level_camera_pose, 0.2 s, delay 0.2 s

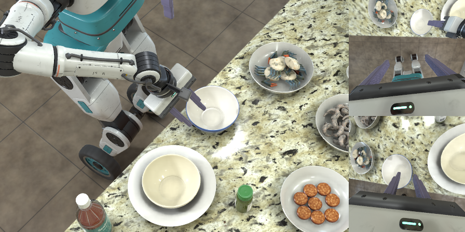R -8 1093 686, 40 91 9, -67 36 -65, 45. L -26 879 907, 0 100 0, -51 0 -86, 128. Camera 1188, -5 85 53, 100 5 0
R498773422540591509433536435045 L494720477500600500449500414128

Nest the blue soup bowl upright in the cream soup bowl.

R498782420539592509432535435045
